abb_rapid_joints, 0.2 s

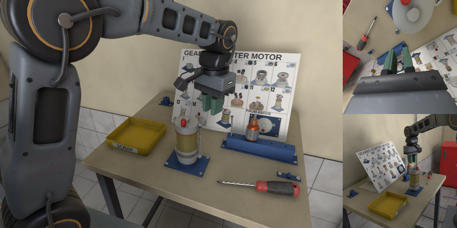R joints 29 13 96 0 71 2, 442 -212 187, 0 0 -100, 51 86 0, 18. Torso joints 408. Base. Camera -63 -289 471, 80 32 -51, 34 -94 -6
MoveAbsJ [29.0,13.0,95.8,0.0,71.1,1.9], vmax, fine, tool0;
g_MoveTo 17.7;
Set_torso [408.2];
Set_base [0.0,0.0,0.0];

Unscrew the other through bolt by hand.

MoveAbsJ [28.6,9.1,100.2,-0.1,70.6,28.8], vmax, fine, tool0;
